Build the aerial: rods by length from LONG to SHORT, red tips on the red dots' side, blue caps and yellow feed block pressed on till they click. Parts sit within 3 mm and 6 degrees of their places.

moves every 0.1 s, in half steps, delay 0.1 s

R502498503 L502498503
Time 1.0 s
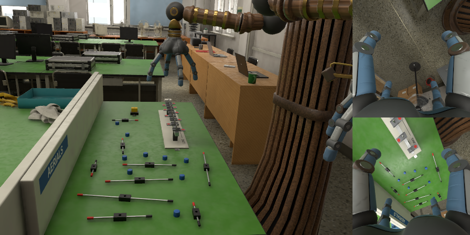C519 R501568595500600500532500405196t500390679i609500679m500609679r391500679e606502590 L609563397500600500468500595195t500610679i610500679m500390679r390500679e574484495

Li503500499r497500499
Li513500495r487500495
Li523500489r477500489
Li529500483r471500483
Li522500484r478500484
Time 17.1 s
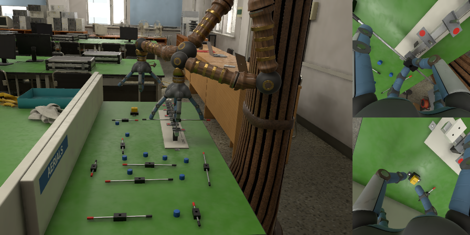C519 R449617743500600500498500400040t500470679i645500657m500529679r355500659e519546665 L508622610500600500488500599014t500516676i626500672m500482676r375500672e608566584

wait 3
Li491500504m499551451r507500504
hold
L503500498
hold
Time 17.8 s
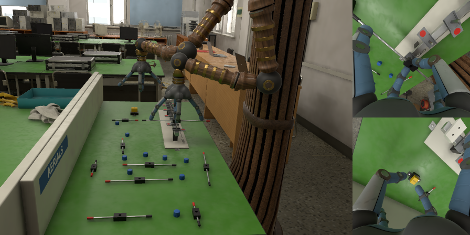C519 R449617743500600500498500400040t500470679i645500657m500529679r355500659e519546665 L508622610500600500489500599014t500516676i625500672m500482676r375500672e608566584

Li494500504r508500504
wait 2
L503506498i491500504
L506514499
L506514499
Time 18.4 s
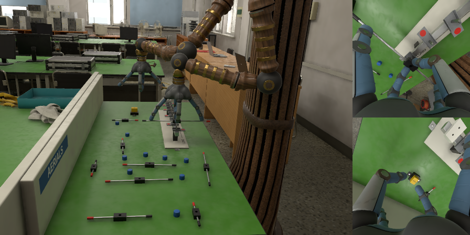C519 R449617743500600500498500400040t500470679i645500657m500529679r355500659e519546665 L508623610500600500489500599014t500516676i625500672m500482676r375500672e609566584

L502512499
L502510499t500466473i493500504
L502510499
hold
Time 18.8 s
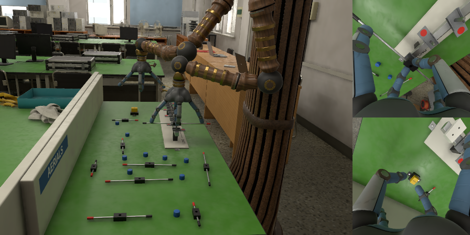C519 R449617743500600500498500400040t500470679i645500657m500529679r355500659e519546665 L509626610500600500489500599014t500516676i625500672m500482676r375500672e610566584

hold
hold
R503488501 L503512501t500481488i496500502m499530479r504500502
R502478503 L502526499t500499500i499500500m500501500r500500501
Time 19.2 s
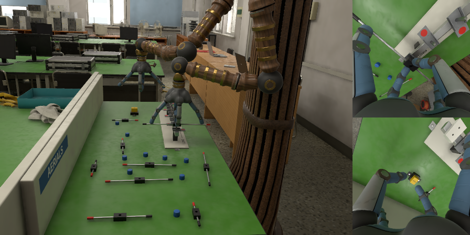C519 R449617743500600500498500400040t500470679i645500657m500529679r355500659e519546665 L509627610500600500489500599014t500516676i625500672m500482676r375501672e610566584

R503476517 L502524499t500501500i499500500m500499500r501500500
R503478537 L502512499t500501499i500500501r501500500
R504488560e468490537 L503504501t500501499i500500501m500499499r500500499
R504502576e463490548 L503498501t500502499m500498499r499500500
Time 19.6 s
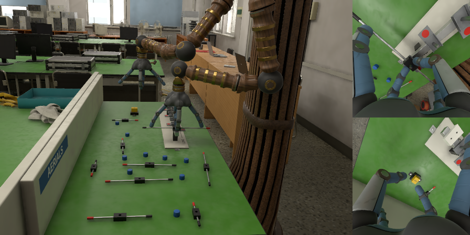C519 R449613745500600500498500400040t500470679i645500657m500529679r355500659e517545667 L509631610500600500489500599019t500519678i625500672m500480678r376501673e610566584

R504512571e471494551 L502488499t500507500i506500496m500493500r494500497
R504518555e482500542 L503474498t500508501i515500490m500493501r485499491
R502516531 L509462495t500506502i516500489m500494502r484499489
R503514514501500502500 L519454489500504500500i512500491r487500490
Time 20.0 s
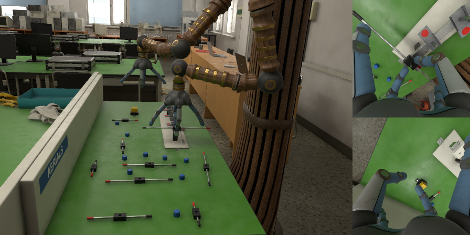C519 R450614760501600499498499400040t500470679i645500657m500529679r355500659e510544677 L509630610500600500489500599029t500524677i629500670m500476677r372501670e610566584

L544462473500518500500i506500494r493500494
R503500498 L569476456499532498500i504500497r496500496e564476475
L581492445499550498500e577468461
L579504437500562500500e576464452
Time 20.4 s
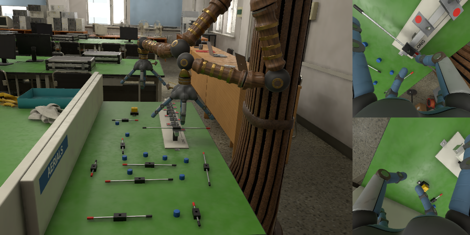C519 R450617764500600499498499400040t500470679i645500657m500529679r355500659e511544679 L517621604500600500502500600037t500528679i644500659m500472678r356500659e619563581

L571512430500566500500r499500499e569464443
L562516426497568499500
L554522421497568499500
L547524416500568500500
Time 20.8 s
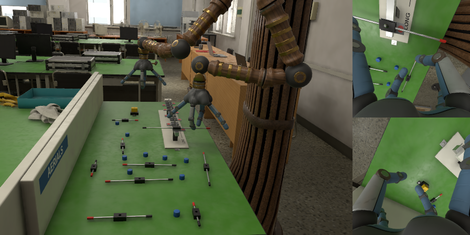C519 R450616763500600500498500400040t500470679i645500657m500529679r355500659e511545679 L533623590500600500549500587037t500528679i646500658m500472678r355500658e635554569

L538528412500568500500
L530532412500568500500e516462411
L521534412498568501500e503464404
L513538412498568501500e493466407
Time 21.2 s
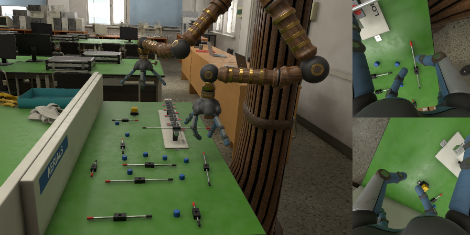C519 R450616763500600500498500400040t500470679i645500657m500529679r355500659e510544679 L541629571500600501586500551037t500528679i646500658m500472678r355500657e642545551

L506544414498560501500e485472417
L501546421498548501500e480478428
L500548440500530500500e481488454
L499546462500516500500
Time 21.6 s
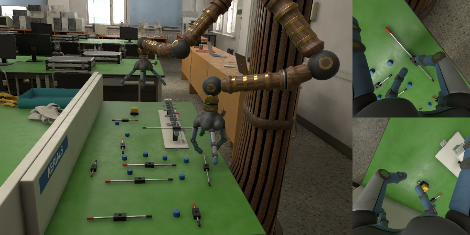C519 R450616763500600500498500400040t500470679i645500657m500529679r355500659e510545679 L542639552500600500600500508037t500528679i645500658m500472678r355500657e640538532

L499536482498506501500
L501522497
L504508502
L504502502
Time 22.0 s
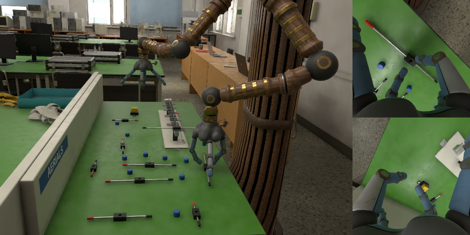C519 R450616763500600500498500400040t500470679i645500657m500529679r355500659e511544679 L542647546500600500600500500037t500528679i645500658m500472678r355500657e637539530

hold
hold
hold
L501498502
hold
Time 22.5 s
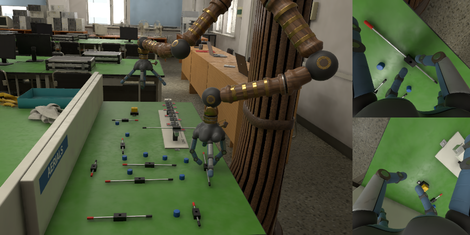C519 R450616763500600500498500400040t500470679i645500657m500529679r355500659e511544679 L542648547500600500600500500037t500528679i645500658m500472678r355500657e637539530

L499498503
hold
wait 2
L504514502t500495500m500505500
L505528504t500489500m500510500
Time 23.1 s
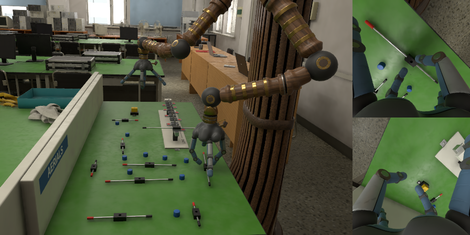C519 R450616763500600500498500400040t500470679i645500657m500529679r355500659e511544679 L541648547500600500600500501037t500528679i645500658m500472678r355500657e637539530

L502524503t500493500m500506500
L501512502t500489494i497500502m500516492r502500502
Lt500476484i494500505m500535476r504500504
Lt500464473i492500506m500549457r507500506
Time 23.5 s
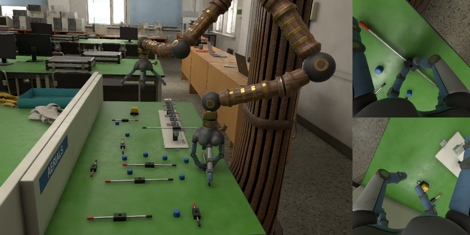C519 R450616763500600500498500400040t500470679i645500657m500529679r355500659e511544679 L542652547500600500600500500021t500520679i645500658m500479678r355500657e636541531

Lt500463470i492500506m500551452r508500506
L503496501i492500506r508500506
L501484502t500464471i492500505r508500506
L498466504500498500500i492500505r508500505
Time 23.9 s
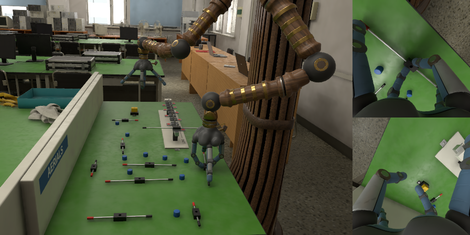C519 R450616763500600500498500400040t500470679i645500657m500529679r355500659e511544679 L542652547500600500600500500014t500516676i636500665m501483676r362500664e636540531

L484444516500492500500i492500505r508500505
L465426531500480500500i492500505r508500505e489518518
L442420556500460500500i492500505r508500505
L426424576500442500500
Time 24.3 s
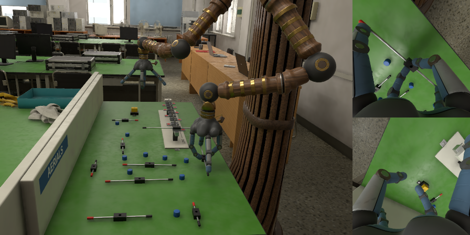C519 R450616763500600500498500400040t500470679i645500657m500529679r355500659e511544679 L538641551500600500600500508014t500516676i629500670m501482676r370500669e636541533

L421432588500430500500i492500505r508500505
L423440596500426500500e423574592
L430450604499426498500e417564581
L439456611499426498500e417552577
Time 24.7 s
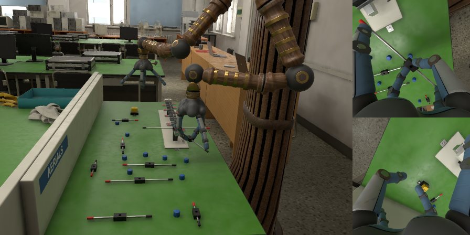C519 R450616763500600500498500400040t500470679i645500657m500529679r355500659e511545679 L521626569499600500584501555014t500516676i628500671m501482676r370500670e625556552

L447462617500426500500e422542569
L456468621503426501500e426534560
L469474621503428501500e435526551
L480480619500432500500e440520543
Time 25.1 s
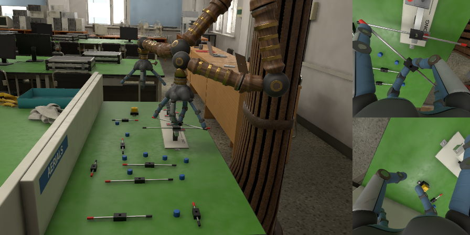C519 R450616763500600500498500400040t500470679i645500657m500529679r355500659e511545679 L510619591500600499548501588014t500516676i628500671m501482676r370500670e608566567

L489490619500440500500e445514536
L496500615503450501500e450512529
L503514595503468501500m498551452r508500505
L507528569503484501500i495500502r507500503
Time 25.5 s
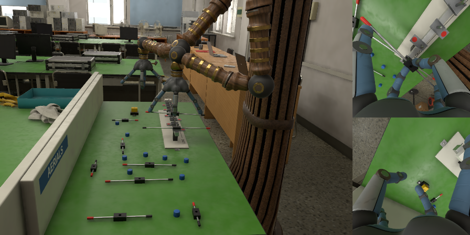C519 R450616763500600500498500400040t500470679i645500657m500529679r355500659e511545679 L506616617500600499501501600014t500516676i625500673m502482676r373500672e596569575

L506528538503494501500
L504524511i496500501
L504514500i496500502r503499502
L503508498
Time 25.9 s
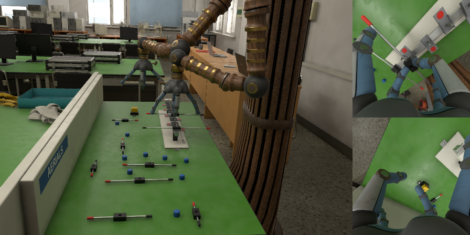C519 R450617764500600500498500400040t500470679i645500657m500529679r355500659e511545679 L506621630500600499489501599014t500516676i619500675m502483676r382501676e594570576

hold
hold
hold
hold
hold
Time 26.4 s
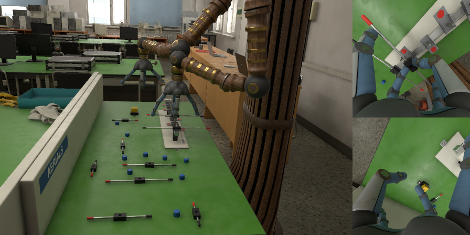C519 R450617763500600500498500400040t500470679i645500657m500529679r355500659e511545679 L506623630500600500489500599014t500516676i616500677m502483676r384500677e594570576

L502500496
L504500495
Lt501464472m495551452
hold
hold
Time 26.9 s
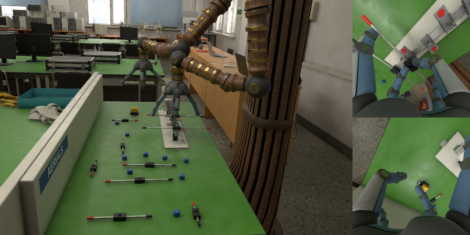C519 R450616763500600500498500400040t500470679i645500657m500529679r355500659e511545679 L507623630500600500489500599014t500516676i616500677m502483676r384500677e595569576

L500502500500488500500
L498506501502480499500
L500508500502486499500
L502506499500494500500
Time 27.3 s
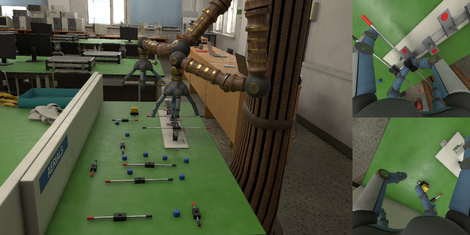C519 R450616763500600500498500400040t500470679i645500657m500529679r355500659e511545679 L506624630500600500480500598014t500516676i616500677m502483676r384500677e594570576

L502508499t501464472
L502510499t501464472
L502510499t502464472m495551452
L503508498t501464472
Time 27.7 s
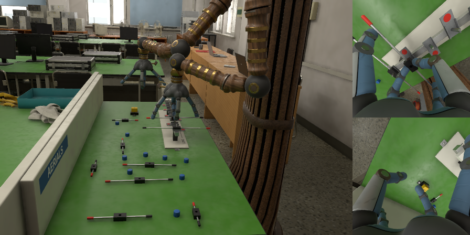C519 R450616763500600500498500400040t500470679i645500657m500529679r355500659e511545679 L506626630500600500479500598014t500516676i616500677m502483676r384500677e595570576

L503506498t501464472
Lt501464472
Lt501464472m494551452
L502498499t501464472
R502496499 L502500499t501472480m496542466
R502488499 L502512499t500490494m498516491
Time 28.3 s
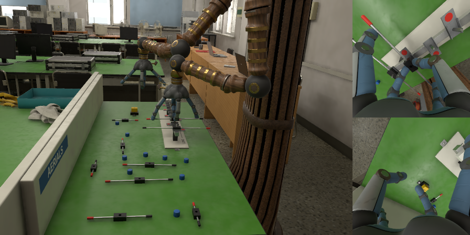C519 R450617763500600500498500400040t500470679i645500657m500529679r355500659e511545679 L506627630500600500479500598014t500516676i616500677m502483676r384500677e595569576

R503480501 L502524499t500501500i500501500m500500501
R503476514 L502522499t500501500i501500500m500499500
R504476535 L502512499t500501499i500499500m500499499
R503488558e471484542 L502504499t500501499m500499498
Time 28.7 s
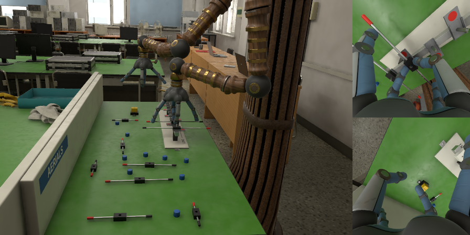C519 R450613765500600500498500400040t500470679i645500657m500529679r355500659e510544679 L506631630500600500479500598019t500519677i616500677m502480678r384500677e595569576

R503502574e469482554 L502498499t500505500i505500497m499495500r494500497
R502510568e475486553 L502486499t500508501i517501491m498492501r484500491
R503516554e485492543 L501472497t500507502i520501488m498493502r483500490
R503516530 L500460488i516500489r484500489
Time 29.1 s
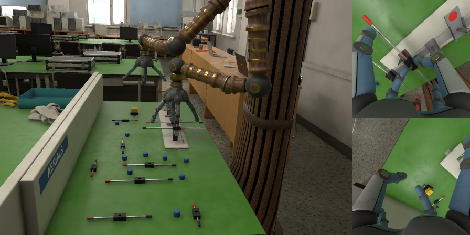C519 R450613779500600499498499400040t500470679i645500657m500529679r355500659e504541690 L506631630500600500479500598029t500524677i623500674m502476677r377500674e595569576

R502512512 L495456471i512500491r486500489
L485464437i510500492r488500491
R502500496 L475478404
L470490382500502500500i504500497r497500497
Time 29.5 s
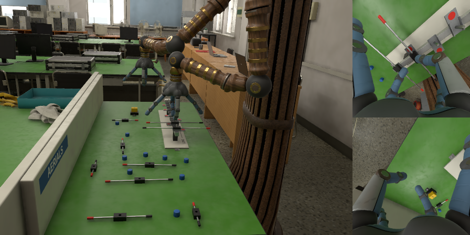C519 R450616784500600499498499400040t500470679i645500657m500529679r355500659e503541694 L504622623500600500479500598036t500528679i642500661m500472678r358500661e596569576

L468500371
L466508367r499500499
L465510366497502499500r495500496
L465514366r495500496
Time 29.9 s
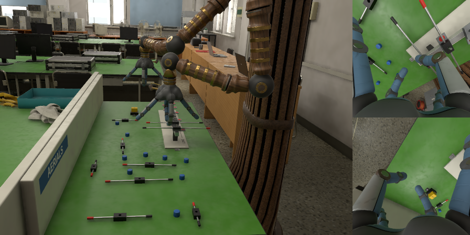C519 R450616783500600500498500400040t500470679i645500657m500529679r355500659e503541694 L497622596500600501480499598036t500528679i645500659m500472678r359500662e598569576

L466518367498502501500i502500498
L466520367
L466522367498502501500
L465526368
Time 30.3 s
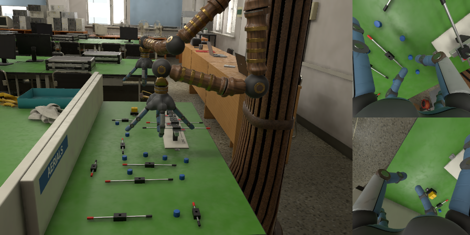C519 R450616783500600500498500400040t500470679i645500657m500529679r355500659e503541694 L489626567501600501482499598037t500528679i644500659m500472678r355500659e592570577

L466530370497502502500i503500497
L467532372497502502500
L466536375
L468540383498502501500t500501500
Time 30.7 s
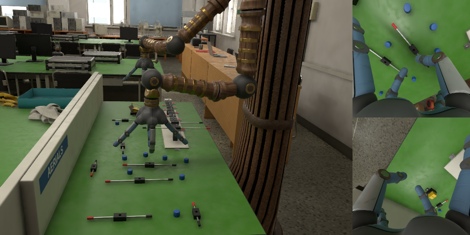C519 R450616783500600500498500400040t500470679i645500657m500529679r355500659e503541694 L482631543501600501484499599037t500528679i644500660m500472678r355500659e578571576

L471542397
L478544421
R503498501 L486544446
L494536473
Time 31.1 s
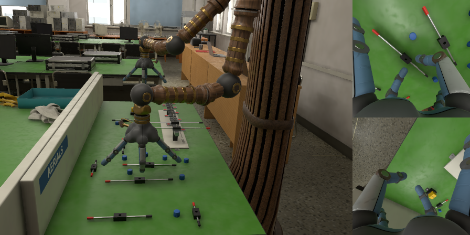C519 R450616783500600500498500400040t500470679i645500657m500529679r355500659e503541694 L476640518501600502485498599037t500529679i644500660m500472678r355500659e562570574

L499524494
L499510503
hold
hold
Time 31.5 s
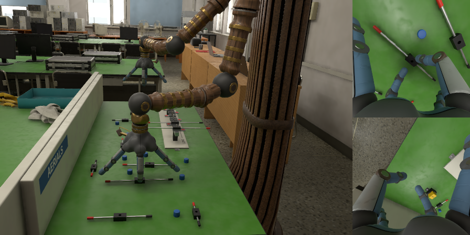C519 R450616783500600500498500400040t500470679i645500657m500529679r355500659e503541694 L474648513500600501485499599037t500529679i644500660m500472678r355500659e559569573

L500500500
hold
hold
L501498502
